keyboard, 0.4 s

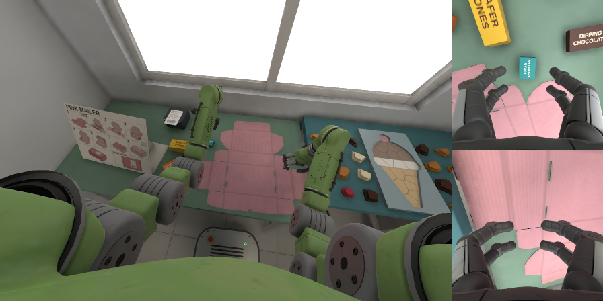R 317 688 335, -24 97 3, -97 -24 10, 39, tips 18 -28 130, 18 28 130, -18 28 130, -18 -28 131. L -94 652 521, -15 99 6, 37 0 93, 71, tips 18 44 147, 18 -44 146, -18 -43 146, -18 44 147. Base. Head 6 58. Camera 1556, 0 85 53, 100 0 0

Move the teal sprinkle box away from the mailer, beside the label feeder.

R> f1 w2 L> f1 w2 x1
